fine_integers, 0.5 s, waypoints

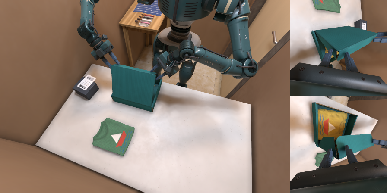R 454 -219 254, 6 59 -80, -55 69 47, 40. L 413 19 253, 25 -55 -80, -31 -82 47, 39. Base. Camera 835 209 832, -42 -26 -87, -47 88 -4
45370,-21895,25429,-7657,26722,8553,3965,41267,1918,25336,25323,-3135,4428,3927,0,0,0

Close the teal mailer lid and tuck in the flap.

42534,-21785,23459,-8984,25884,7593,3794,38579,1095,23274,25723,-4517,5213,3805,-1,23,6
